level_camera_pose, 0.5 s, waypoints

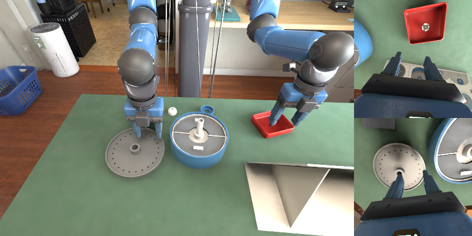R -82 424 335, 0 100 0, 100 0 -5, 51. L 334 405 369, -1 100 0, 100 1 -6, 60. Base. Camera 524, 0 73 68, 100 -1 0
R480606334500600500600500495051 L584601342499600500600501494060 B500500500

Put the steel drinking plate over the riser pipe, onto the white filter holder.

R466615332500600500600500495051
